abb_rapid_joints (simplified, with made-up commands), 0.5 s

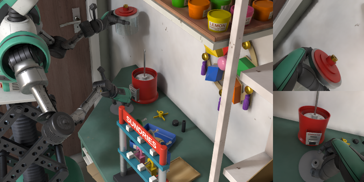R joints 24 56 -47 123 27 -51 70, 436 -109 42, 2 41 -91, 100 -1 1, 31, tips 15 15 125, 15 78 125, 6 44 74, -10 40 66, -21 39 59. L joints 36 16 -44 126 -48 -100 136, 527 132 356, 99 -10 -11, -10 -100 0, 96, tips 14 13 122, 20 -112 120, 3 -111 124, -14 -110 120, -29 -104 102. Torso joints 280. Base. Camera 72 -1568 1147, 24 79 -57, 96 -29 0
T_ROB_R: MoveAbsJ [23.8,55.9,-47.3,123.4,27.4,-50.8,70.4], v10, fine, tool0;
T_ROB_R: g_MoveTo 31.3;
T_ROB_R: Set_thumb [15.3,14.8,124.6];
T_ROB_R: Set_index [15.2,78.5,125.1];
T_ROB_R: Set_middle [6.4,43.7,74.0];
T_ROB_R: Set_ring [-9.9,40.0,65.8];
T_ROB_R: Set_little [-21.5,38.6,59.3];
T_ROB_L: MoveAbsJ [36.4,16.4,-44.0,125.7,-47.7,-100.1,136.1], v10, fine, tool0;
T_ROB_L: g_MoveTo 96.0;
T_ROB_L: Set_thumb [13.8,13.1,122.0];
T_ROB_L: Set_index [19.7,-112.3,119.8];
T_ROB_L: Set_middle [3.0,-110.7,124.4];
T_ROB_L: Set_ring [-13.5,-110.1,120.3];
T_ROB_L: Set_little [-29.5,-104.4,102.3];
Set_torso [279.6];
Set_base [0.0,0.0,0.0];

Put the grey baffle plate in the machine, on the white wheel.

T_ROB_R: MoveAbsJ [21.6,54.7,-48.1,120.7,24.6,-47.9,70.4], v50, fine, tool0;
T_ROB_R: g_MoveTo 0.0;
T_ROB_R: Set_thumb [15.3,33.3,124.6];
T_ROB_R: Set_index [15.8,59.4,125.7];
T_ROB_R: Set_middle [5.7,43.4,73.7];
T_ROB_R: Set_ring [-10.0,40.3,65.4];
T_ROB_R: Set_little [-21.2,38.6,59.4];
T_ROB_L: MoveAbsJ [36.5,16.4,-44.0,125.8,-47.7,-100.1,136.0], v10, fine, tool0;
T_ROB_L: g_MoveTo 94.7;
T_ROB_L: Set_thumb [12.3,-12.3,126.2];
T_ROB_L: Set_index [20.5,-106.1,122.4];
T_ROB_L: Set_middle [6.0,-95.2,126.4];
T_ROB_L: Set_ring [-13.4,-101.4,122.7];
T_ROB_L: Set_little [-28.4,-99.4,105.3];
Set_base [-0.1,-0.1,0.0];
